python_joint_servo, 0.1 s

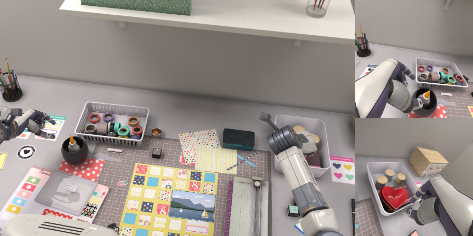R joints 67 69 -61 82 -140 76 -103, 619 -587 168, 19 -5 -98, 48 -87 14, 4, tips 15 33 124, 16 61 125, 6 43 74, -10 41 66, -21 39 60. L joints 58 44 -45 80 74 -51 46, 713 217 177, 12 -69 -71, -99 -17 0, 30, tips 15 -16 124, 15 -78 126, 6 -43 74, -10 -40 66, -21 -39 59. Torso joints 602. Base. Camera -163 -168 1170, 68 -3 -73, -2 -100 2
right.servo_j([1.177, 1.197, -1.060, 1.433, -2.445, 1.328, -1.803])
right.gripper.move(0.004)
right.move_thumb(0.015, 0.033, 0.124)
right.move_index(0.016, 0.061, 0.125)
right.move_middle(0.006, 0.043, 0.074)
right.move_ring(-0.010, 0.041, 0.066)
right.move_little(-0.021, 0.039, 0.060)
left.servo_j([1.012, 0.771, -0.792, 1.396, 1.293, -0.883, 0.806])
left.gripper.move(0.030)
left.move_thumb(0.015, -0.016, 0.124)
left.move_index(0.015, -0.078, 0.126)
left.move_middle(0.006, -0.043, 0.074)
left.move_ring(-0.010, -0.040, 0.066)
left.move_little(-0.021, -0.039, 0.059)
torso.move(0.602)
base.move(0.000, 0.000, 0.000)

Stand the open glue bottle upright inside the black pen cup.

right.move_index(0.015, 0.060, 0.125)
right.move_middle(0.006, 0.043, 0.075)
right.move_ring(-0.010, 0.041, 0.065)
right.move_little(-0.021, 0.039, 0.059)
left.servo_j([1.032, 0.787, -0.778, 1.399, 1.317, -0.915, 0.796])
